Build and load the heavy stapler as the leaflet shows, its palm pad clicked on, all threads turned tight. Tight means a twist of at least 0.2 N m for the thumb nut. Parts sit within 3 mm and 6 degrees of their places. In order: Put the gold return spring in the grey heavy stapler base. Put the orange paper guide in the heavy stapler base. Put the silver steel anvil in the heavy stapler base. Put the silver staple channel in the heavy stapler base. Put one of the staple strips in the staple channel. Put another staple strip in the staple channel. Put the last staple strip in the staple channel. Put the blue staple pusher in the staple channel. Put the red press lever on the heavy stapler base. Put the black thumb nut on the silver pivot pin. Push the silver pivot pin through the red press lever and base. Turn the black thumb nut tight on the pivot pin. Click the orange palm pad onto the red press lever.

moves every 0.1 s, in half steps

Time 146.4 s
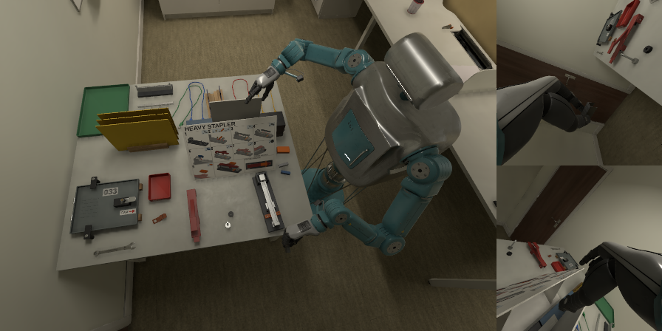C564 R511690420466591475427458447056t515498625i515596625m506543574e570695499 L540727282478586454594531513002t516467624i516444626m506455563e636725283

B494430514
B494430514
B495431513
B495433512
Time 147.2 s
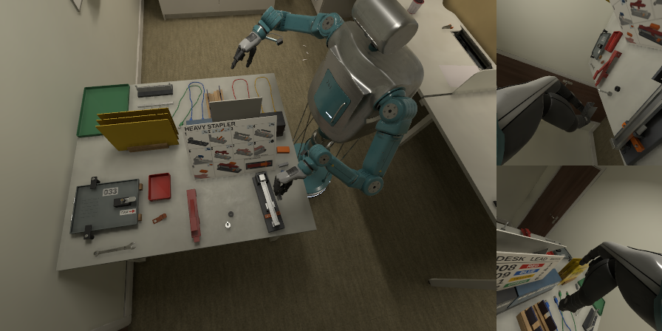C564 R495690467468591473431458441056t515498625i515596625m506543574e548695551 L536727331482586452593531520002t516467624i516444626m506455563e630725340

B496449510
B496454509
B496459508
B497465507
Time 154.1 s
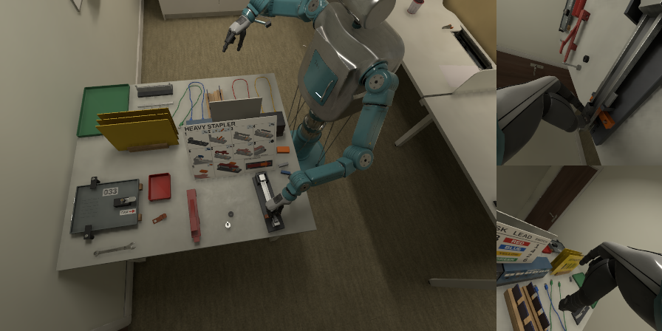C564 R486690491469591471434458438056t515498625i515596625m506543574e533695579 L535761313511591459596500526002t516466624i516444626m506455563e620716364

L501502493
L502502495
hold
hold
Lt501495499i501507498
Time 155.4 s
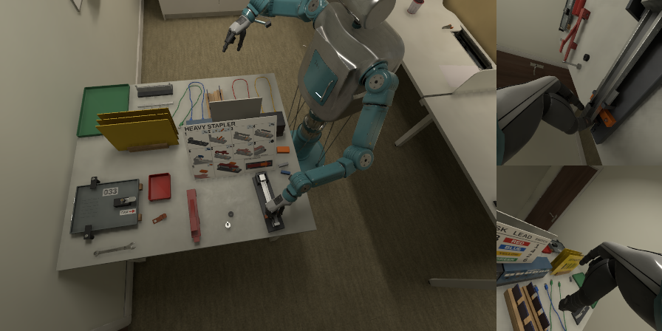C564 R486690491469591471434458438056t515498625i515596625m506543574e533695579 L536761312511591459596500526010t515472624i516437626m506456565e620715364

Lt500499500m500500505
Li500501500m500499504
Lm500500502
Lm500500502
Lm500500502
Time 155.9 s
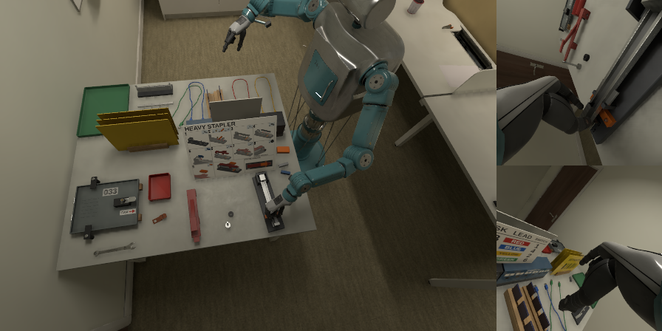C564 R486690491469591471434458438056t515498625i515596625m506543574e533695579 L536761312511591459596500526011t515472624i515435625m507456572e620715364

Lm500500502
L500494500
L500484500m500500502
L502472504500504500500
L503464512500508500500
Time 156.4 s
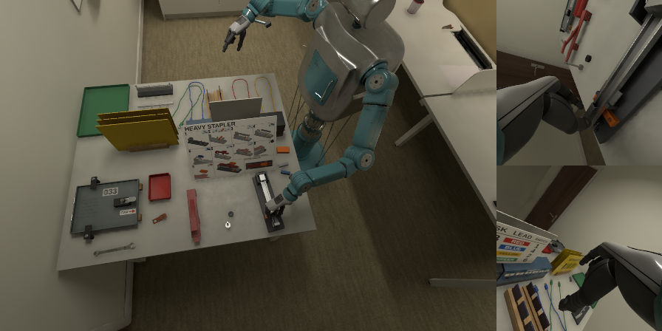C564 R486690491469591471434458438056t515498625i515596625m506543574e533695579 L536759312511591459597500526011t515472624i515435625m507456574e621714363

L508468525500514500500t500503500i500497500
L515480539500524500500
L518494551502532499500
L518502557502536499500
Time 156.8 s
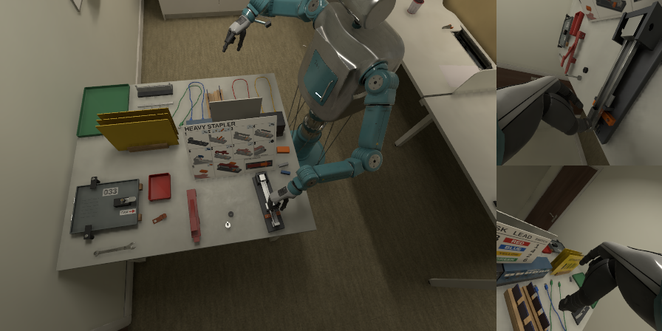C564 R486690491469591471434458438056t515498625i515596625m506543574e533695579 L538754320504590458600500509015t515474624i516432625m507456575e629713361

L520506561500538500500
L520506561500538500500
L520506561502538499500
L520506561502538499500
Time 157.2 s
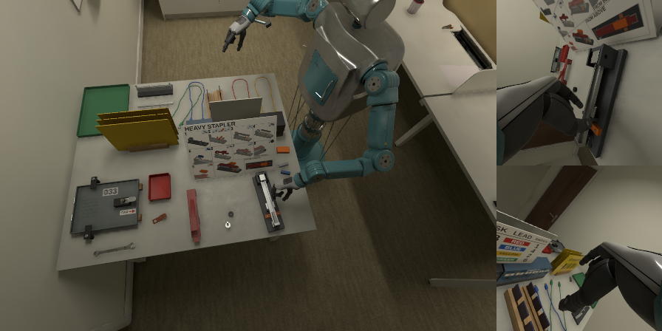C564 R486690491469591471434458438056t515498625i515596625m506543574e533695579 L541754332493590458599500484016t515475624i516432625m507456575e639710359

L521506559500538500500
L521506559500536500500
L519506559502536499500
L519506559502538499500
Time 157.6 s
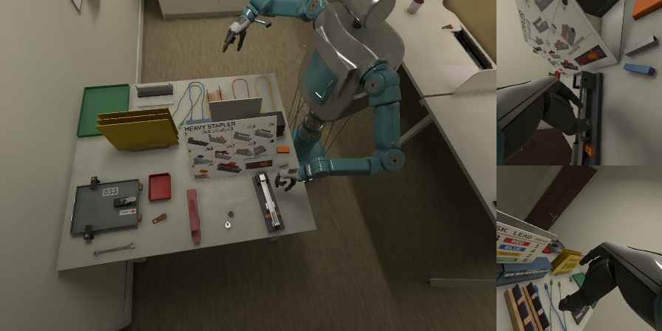C564 R486690491469591471434458438056t515498625i515596625m506543574e533695579 L546756347481590462589500455016t515475624i516432625m507456575e646706357

L519506559500538500500
L519506559500538500500
L521506559502538499500
L518506557502538499500
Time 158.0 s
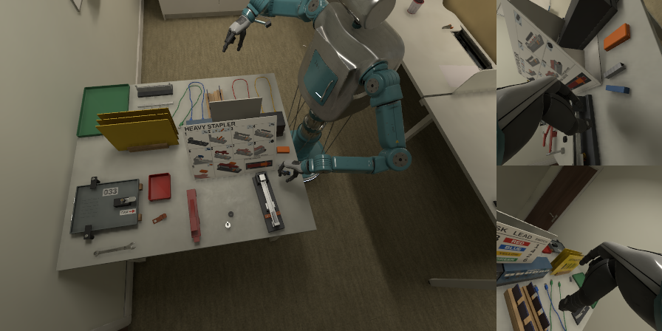C564 R486690491469591471434458438056t515498625i515596625m506543574e533695579 L550757360471590469573500431016t515475624i516432625m507456575e650702356

L519506559500538500500
L519506559500538500500
L519506559502538499500
L518506557502538499500
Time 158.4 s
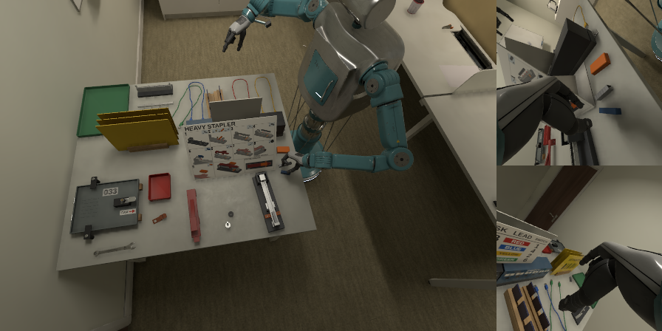C564 R486690491469591471434458438056t515498625i515596625m506543574e533695579 L553758371464590477553500415016t515475624i516432625m507456575e651702356

L517508554500534500500
L515514546500528500500
L510516533500522500500
L505516517499512498500
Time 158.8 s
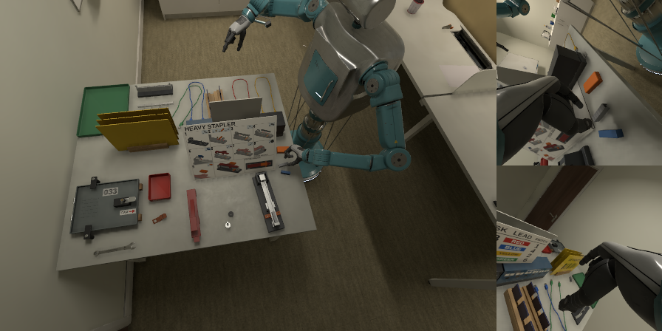C564 R486690491469591471434458438056t515498625i515596625m506543574e533695579 L556761383459590487530500405016t515475624i516432625m507456575e650704357

L502512506499504498500
hold
L500500500
hold
hold
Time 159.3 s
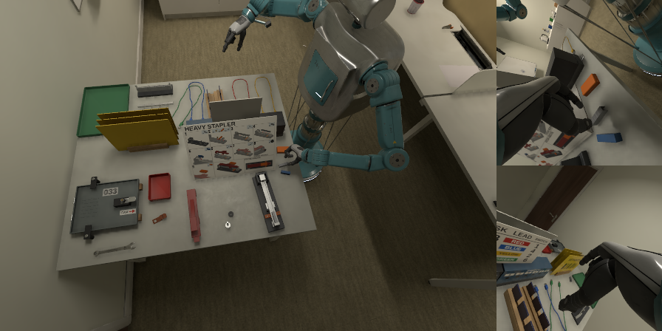C564 R486690491469591471434458438056t515498625i515596625m506543574e533695579 L557762384460591487529499404016t515475624i516432625m507456575e649705357

L497514499
L495528498503498501500
L491538499
L488542498t500497500i500502500
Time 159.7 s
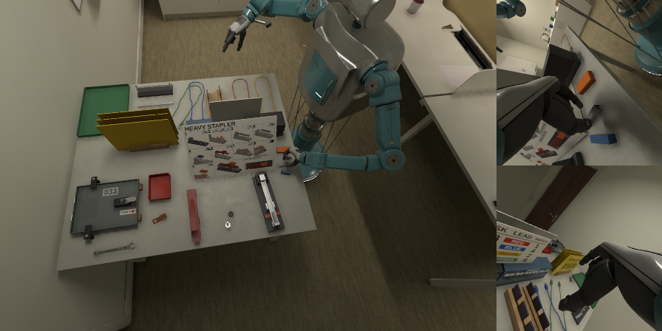C564 R486690491469591471434458438056t515498625i515596625m506543574e533695579 L555769384459591488530501404016t515475624i516432625m507456575e648708359

L490534498t500495500i500504500
L492522497
L495510498t500496500i500504500
Lt500496500i500504500
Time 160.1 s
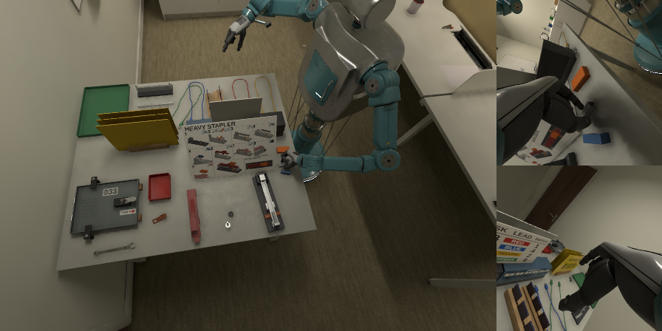C564 R486690491469591471434458438056t515498625i515596625m506543574e533695579 L554773383459591488529501404008t516469624i516436625m507456575e646711361

Li500504500
Lt500496500i500504500
Lt499496500i500504500
Li500504500
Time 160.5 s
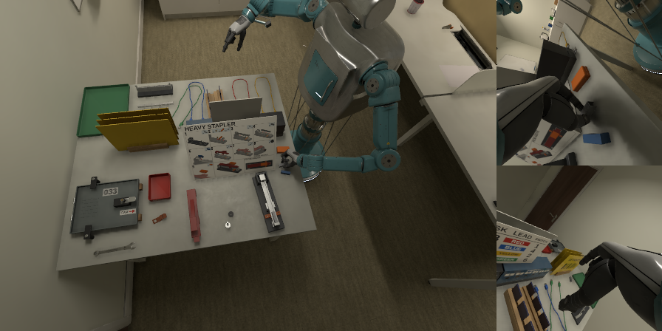C564 R486690491469591471434458438056t515498625i515596625m506543574e533695579 L554773383459591488530501404003t515466625i516440626m507456575e646711361

Lt500499499i500502499
Lt501495498i501506498m500500498
Lt502490496i502510496m500500497
L500490500t501489497
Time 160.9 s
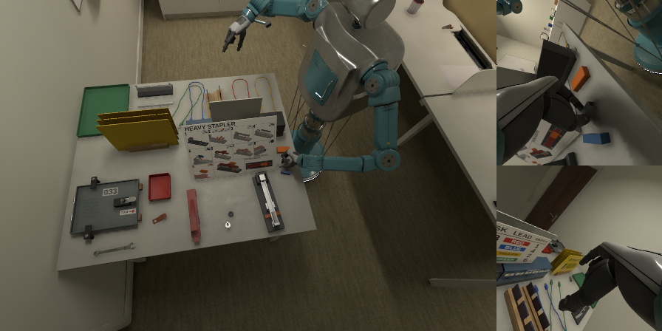C564 R486690491469591471434458438056t515498625i515596625m506543574e533695579 L554772383459591488530501404001t516465624i516442625m507456572e646711361

L502478499500498500500i502510497m500500497
L508466494501492502500m500500497
L515462489502484504500m500500497
L525462483502474506500t501490497m500500497
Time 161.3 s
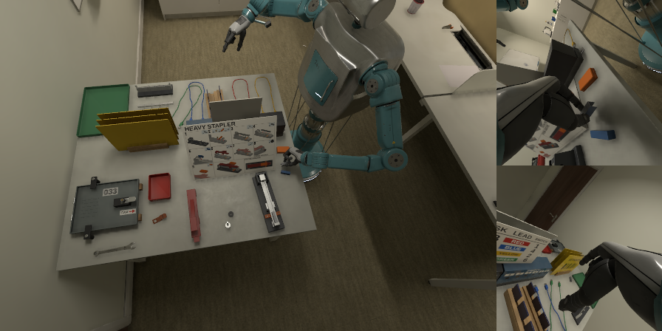C564 R486690491469591471434458438056t515498625i515596625m506543574e533695579 L556765381459590485538502407001t515465624i517442625m507456569e650707359

L531466480503468507500
L529472477505466507500m500500497
L520476472505464507500
L509478466505464507500t502490497m500500497
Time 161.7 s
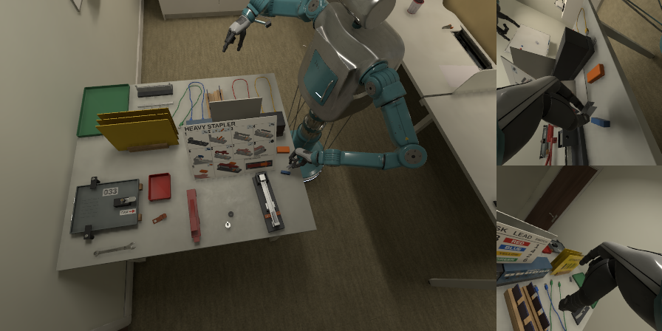C564 R486690491469591471434458438056t515498625i515596625m506543574e533695579 L562759376460589477560507420001t515465624i517442625m507456566e659694355

L501482462504464509500
L496484460503464507500m500500497
L491486460503464507500
L488486457505462507500
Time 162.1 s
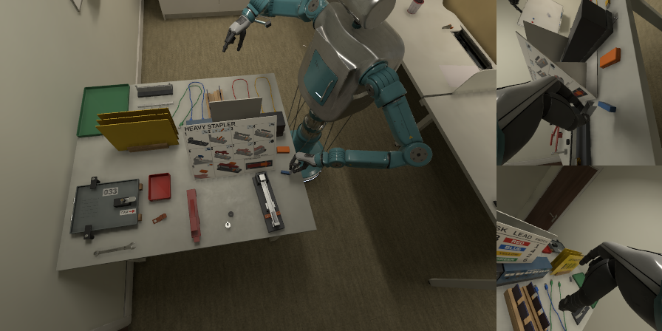C564 R486690491469591471434458438056t515498625i515596625m506543574e533695579 L560756367462587469578513439001t516465624i517442625m507456563e664693357

L488486453505462507500
L484488453503462507500
L479490452503462507500
L475490452503464507500
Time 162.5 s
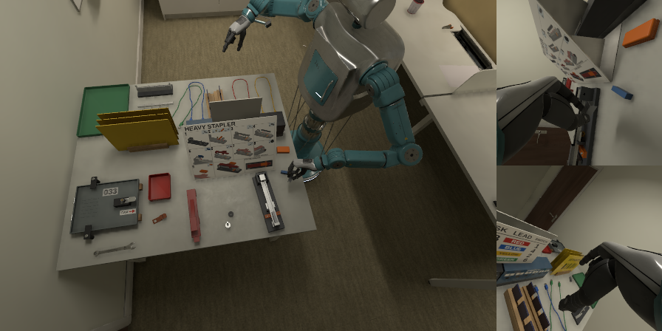C564 R486690491469591471434458438056t515498625i515596625m506543574e533695579 L557753356467587462591519464001t516465624i517442625m507456563e666706365

L472490451503464507500
L472490449503464507500
L469492448503464507500
L460494443503462507500
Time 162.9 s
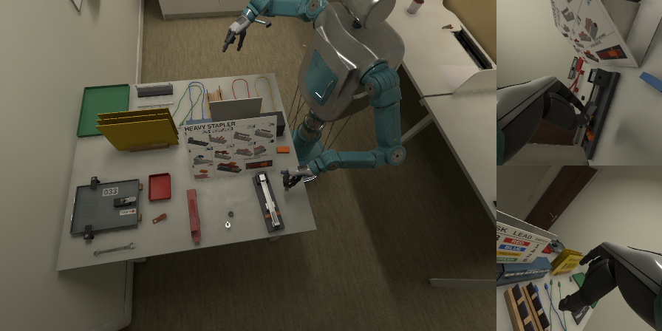C564 R486690491469591471434458438056t515498625i515596625m506543574e533695579 L551751344474586457596525490001t516465624i517442625m507456563e659719371

L448498440503462507500
L437502436503464507500
L435504435501466508500
L444510446501472506500
